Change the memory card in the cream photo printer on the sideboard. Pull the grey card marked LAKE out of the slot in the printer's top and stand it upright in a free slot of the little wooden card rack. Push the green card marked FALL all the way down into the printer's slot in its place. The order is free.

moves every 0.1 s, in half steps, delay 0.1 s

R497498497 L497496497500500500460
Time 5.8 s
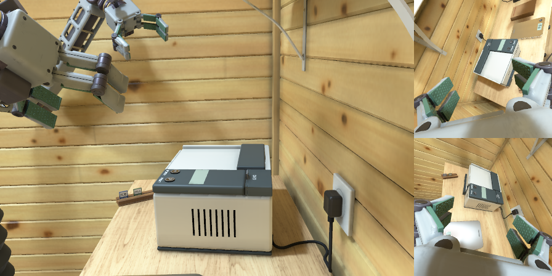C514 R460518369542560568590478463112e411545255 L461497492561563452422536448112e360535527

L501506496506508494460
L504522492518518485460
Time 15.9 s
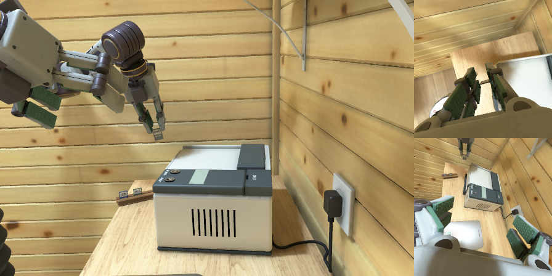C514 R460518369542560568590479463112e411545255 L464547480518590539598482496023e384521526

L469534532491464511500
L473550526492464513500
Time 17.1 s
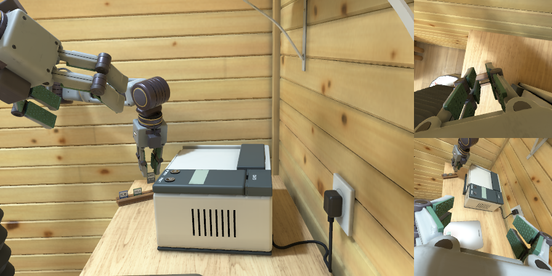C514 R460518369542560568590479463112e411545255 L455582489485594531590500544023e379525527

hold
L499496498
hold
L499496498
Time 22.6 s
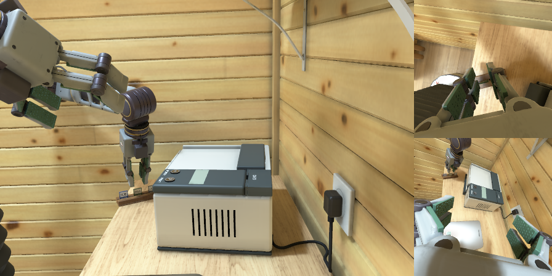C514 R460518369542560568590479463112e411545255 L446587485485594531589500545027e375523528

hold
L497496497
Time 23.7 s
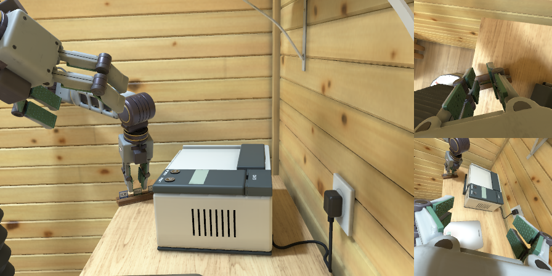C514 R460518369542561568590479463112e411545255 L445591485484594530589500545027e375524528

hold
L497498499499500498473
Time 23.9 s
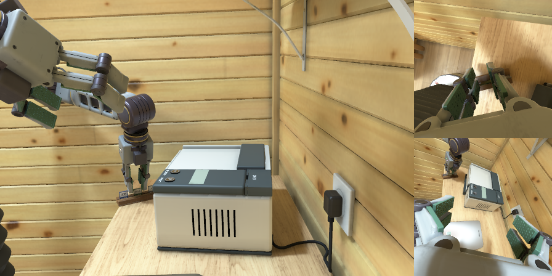C514 R460518369542561568590479463112e411545255 L445591485484594530589500545027e375524528

hold
hold
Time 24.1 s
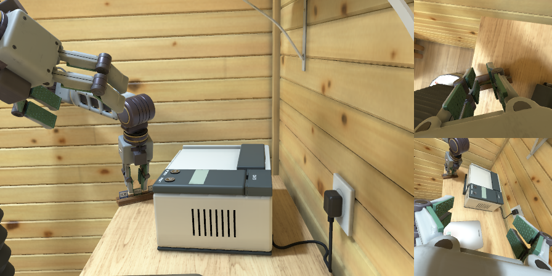C514 R460518369542560568590479463112e411545255 L445591485485594530589500545023e374524528

hold
hold
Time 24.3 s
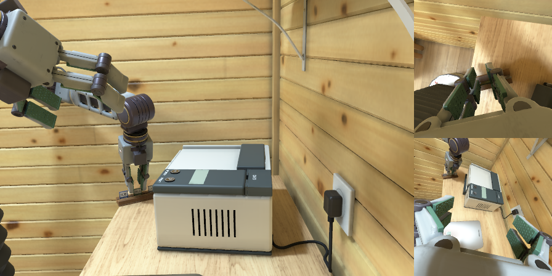C514 R460518369542561568590479463112e411545255 L445591485485594530589500545023e374524528

hold
L497480499
L497464499
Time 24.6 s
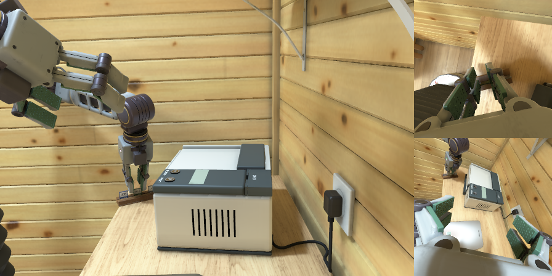C514 R460518369542561568590479463112e411545255 L445591485485594530589500545023e374524528

L499442498
L499426498502502499500
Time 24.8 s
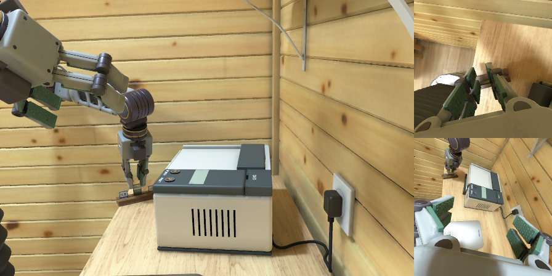C514 R460518369542561568590479463112e411545255 L445587485485594530589500545023e374523528

L497408499503510497500
L497396497504518494500
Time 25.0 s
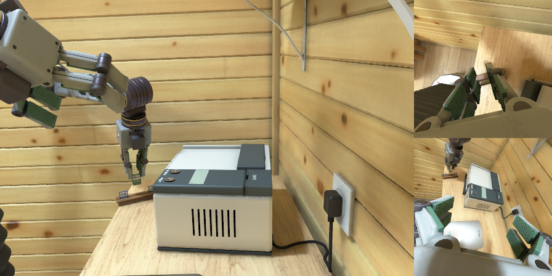C514 R460518369542561568590479463112e411545255 L446578485486594531590499543023e374521529

L501398496507526489500
L504408492509532489500
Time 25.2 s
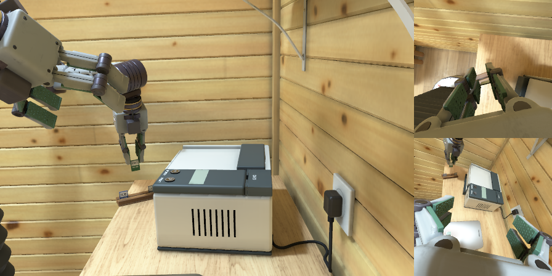C514 R460518369542561568590479463112e411545255 L446570484490594533592496538023e373518529

L511422488509534489500
L517432481509536489500
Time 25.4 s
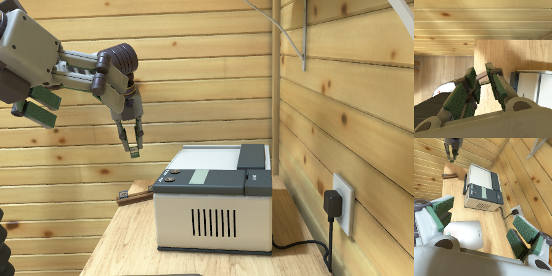C514 R460518369542560568590479463112e411545255 L446558484501593537597490524023e371515530

L524446477509536489500
L530456471509538490500e530512494
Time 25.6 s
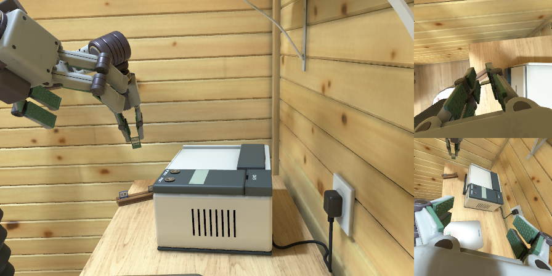C514 R460518369542561568590479463112e411545255 L449552482509592539598485511023e372515530

L535470467509538490500
L538482463507536491500
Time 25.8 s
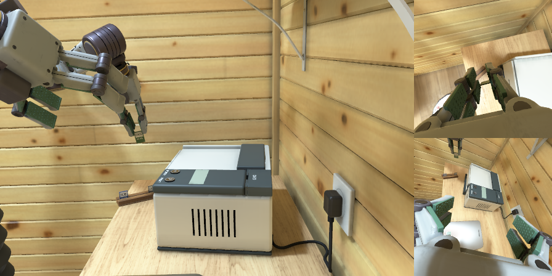C514 R460518369542561568590479463112e411545256 L452548479518590540598482496023e375516529

L538492463508536493500
L538496463509538495500
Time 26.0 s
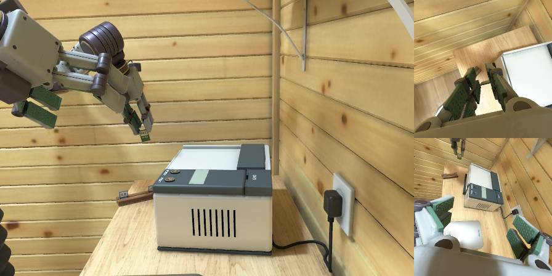C514 R460518369542561568590479463112e411545256 L457547475526588539596480483023e378518528

L538498463509538495500
L538496463507538495500
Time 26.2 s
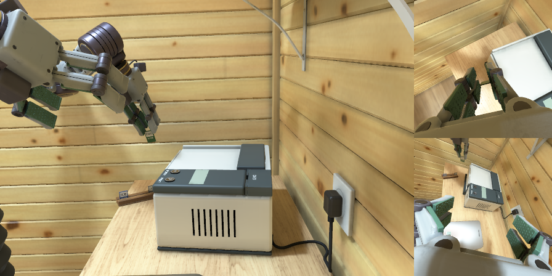C514 R460518369542561568590479463112e411545256 L461547471532586539593479469023e382520527

L536496464508538497500
L536496464508540497500
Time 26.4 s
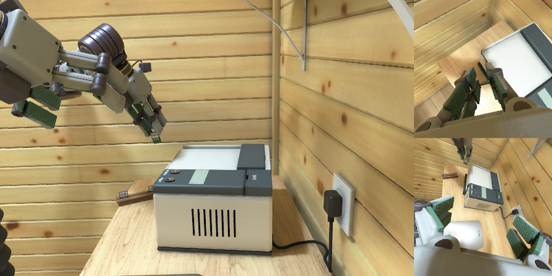C514 R460518369542561568590479463112e411545256 L466547467538585536587479456023e385522526

L538496463508540499500
L538496463508538499500
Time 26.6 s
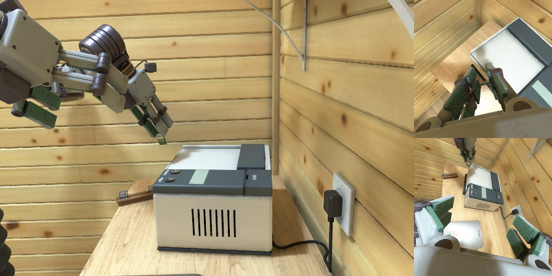C514 R460518369542561568590479463112e411545256 L470547464544584533580481443023e387523525

L538496463507538502500
L536496462508538504500
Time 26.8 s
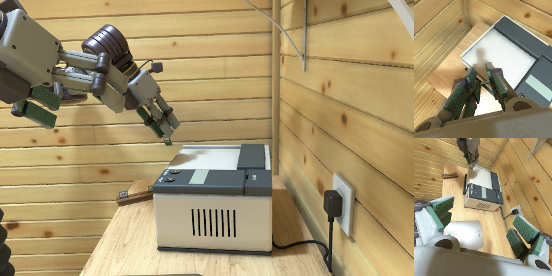C514 R460518369542561568590479463112e411545256 L474547460548583529571483432023e390525523

L536496464508538504500
L540496463506538504500
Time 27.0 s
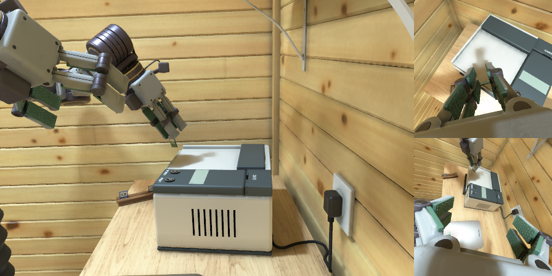C514 R460518369542561568590479463112e411545256 L478546456550583524561487422023e393526522

L539498461505538507500
L539498461507538508500
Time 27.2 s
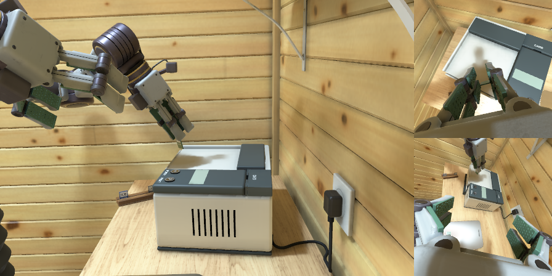C514 R460518369542561568590479463112e411545256 L483546452551584519550489414023e396527520

L541496460507538508500
L543496458505536509500
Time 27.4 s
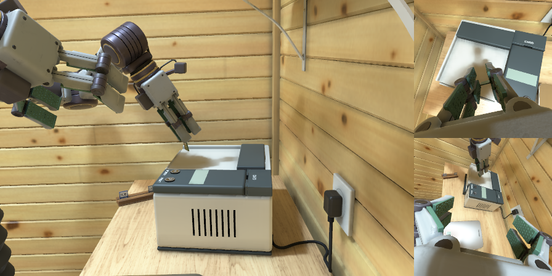C514 R460518369542561568590479463112e411545256 L488547448550585514537494407023e400528517

L544496457504536511500
L548498454504536511500
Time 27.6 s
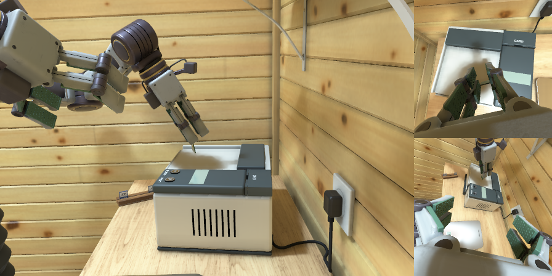C514 R460518369542561568590479463112e411545256 L492547444548587509525497403023e405529514

L553496450502536512500
L558496446503536514500
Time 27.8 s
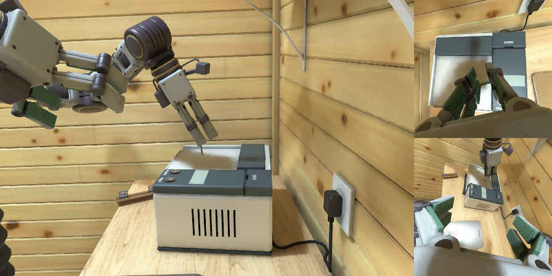C514 R460518369542561568590479463112e411545256 L498547439544590504512499401023e410530510

L564498440503534514500
L568498434501528510500
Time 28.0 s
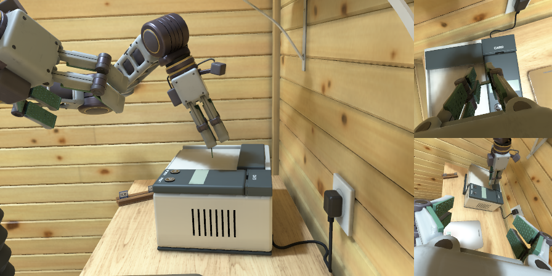C514 R460518369542561568590479463112e411545256 L505547433539592499498500400023e417530505

L562502440500518506500
L551506451501510502500
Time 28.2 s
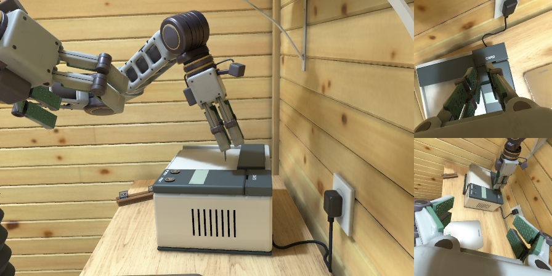C514 R460518369542561568590479463112e411545256 L511547428536593497491500400023e424529497

L531514468500504500500
L516516484
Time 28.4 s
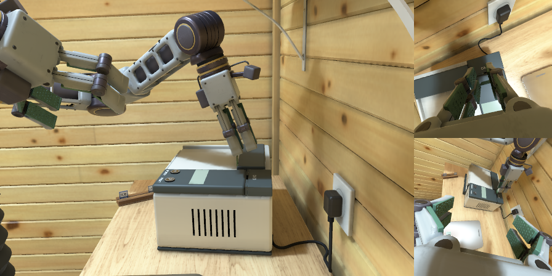C514 R460518368542561568590479463112e411545255 L517548422534594496486500401023e428528491

L505510496
hold
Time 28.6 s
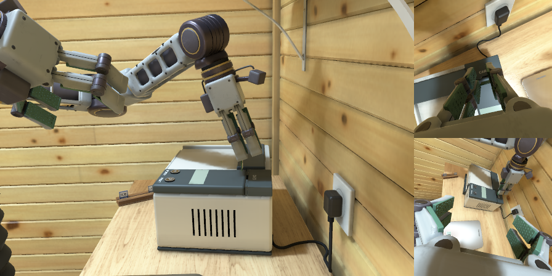C514 R460518368542560568590479463112e411545255 L519551420534594495486500401023e430529488

hold
hold
hold
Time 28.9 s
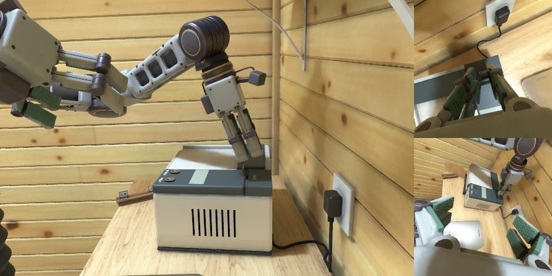C514 R460518369542560568590479463112e411545255 L519551420534594495486500401023e430529488

hold
L496498501
hold
L496498501
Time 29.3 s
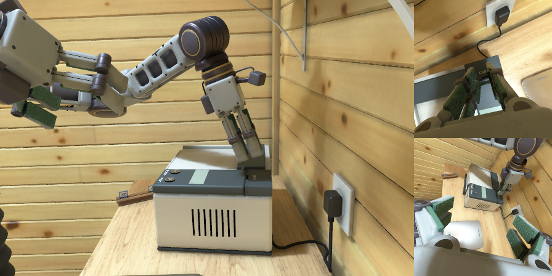C514 R460518369542560568590479463112e411545255 L519551420534594495486500401023e430529488

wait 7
L504500499
L512504498
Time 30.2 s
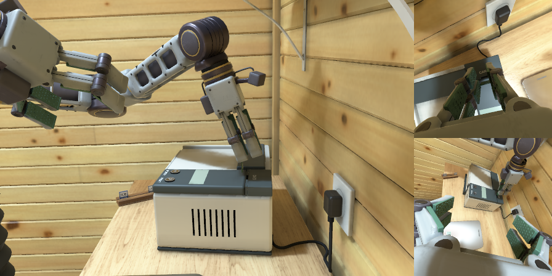C514 R460518369542560568590479463112e411545255 L519551420534594495486500401023e429529489

L510508499
L504510499
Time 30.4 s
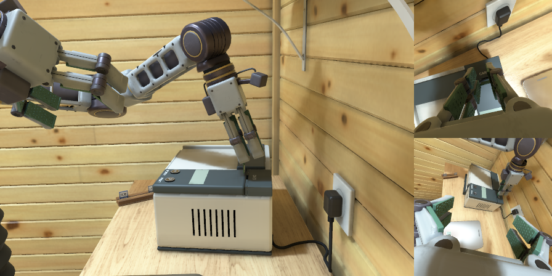C514 R460518369542560568590479463112e411545255 L520552420534594495486500401023e430529488

L500510500
L498510501
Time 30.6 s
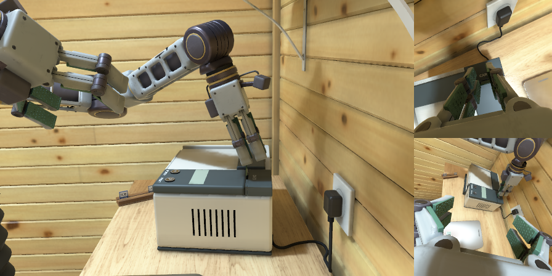C514 R460518369542560568590479463112e411545255 L521553420534594495486500401023e430530487

L498510501
L498510501
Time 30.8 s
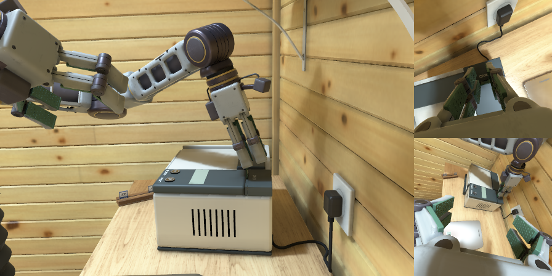C514 R460518369542560568590479463112e411545255 L521554420534594495486500401023e430530487

hold
hold
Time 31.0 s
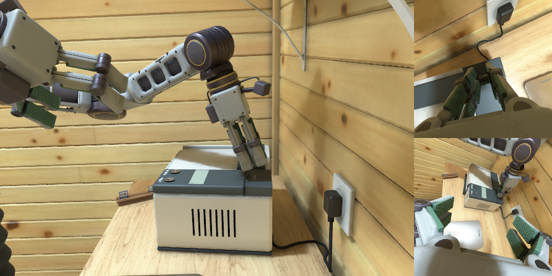C514 R460518369542560568590479463112e411545255 L521556420534594495486500401023e430531487

hold
L496508499
